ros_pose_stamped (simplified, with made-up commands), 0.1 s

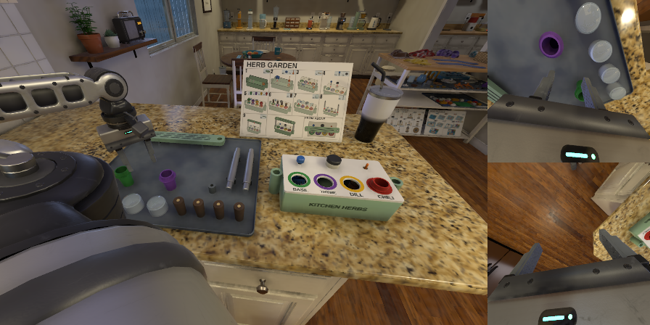R 380 -320 340, 0 0 -100, 0 100 0, 110. L 176 551 101, 0 0 -100, -100 9 0, 52. Base. Head 46 40. Camera 99 61 440, 53 55 -64, 72 -69 0
right_pose: {position: {x: 0.3797, y: -0.3196, z: 0.3399}, orientation: {x: 0.000, y: 1.000, z: 0.001, w: 0.001}}
right_gripper: {position: 0.1100}
left_pose: {position: {x: 0.1755, y: 0.5513, z: 0.1008}, orientation: {x: 0.673, y: -0.740, z: 0.002, w: 0.001}}
left_gripper: {position: 0.0520}
base: {forward: 0.0000, left: 0.0000, turn_left: 0.000}
head: {pan: 0.804, tilt: 0.698}

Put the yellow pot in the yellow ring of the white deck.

right_pose: {position: {x: 0.3798, y: -0.3195, z: 0.3400}, orientation: {x: 0.000, y: 1.000, z: 0.001, w: 0.001}}
left_pose: {position: {x: 0.1422, y: 0.5930, z: 0.0978}, orientation: {x: 0.673, y: -0.740, z: 0.000, w: 0.000}}
